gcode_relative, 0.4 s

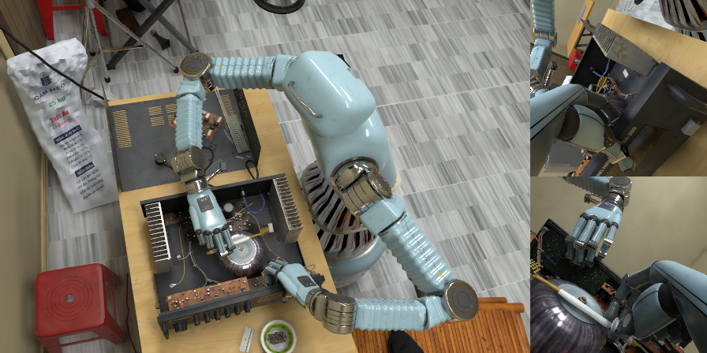R 499 165 102, -4 34 -94, -12 93 34, 7, tips 16 76 126, 26 99 127, 6 100 127, -10 65 58, -22 62 51. L 374 318 105, 37 19 -91, -7 98 18, 33, tips 17 -66 127, 25 -115 127, 6 -116 127, -11 -115 122, -27 -113 106. Camera 630 567 1288, -23 -43 -87, -96 27 11

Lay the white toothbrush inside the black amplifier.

T1 G91 G1 X-0.5 Y-0.4 Z-3.1 A0.0 B0.0 C0.0 S0.0
T2 G91 G1 X0.0 Y0.0 Z0.0 A0.0 B0.0 C0.0 S18.0
